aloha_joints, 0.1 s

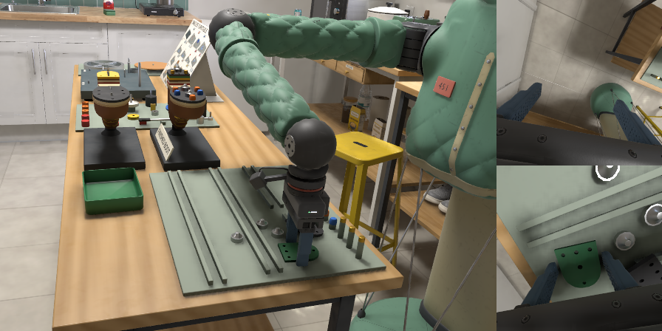R joints 94 14 -104 100 -89 77 103, 682 153 821, 0 0 -100, -29 -96 0, 67. L joints 4 110 11 114 114 -94 26, 564 563 1156, 0 0 -100, 0 -100 0, 110. Torso joints 570. Base. Camera 1142 788 1306, -44 -81 -39, -89 45 7
[0.068, 1.926, 0.190, 1.991, 1.995, -1.647, 0.459, 1.00, 1.638, 0.237, -1.807, 1.753, -1.558, 1.339, 1.800, 0.61, 0.570, 0.000, 0.000, 0.000]

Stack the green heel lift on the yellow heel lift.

[0.067, 1.926, 0.190, 1.991, 1.995, -1.647, 0.459, 1.00, 1.637, 0.239, -1.804, 1.752, -1.554, 1.337, 1.796, 0.45, 0.570, 0.000, 0.000, 0.000]
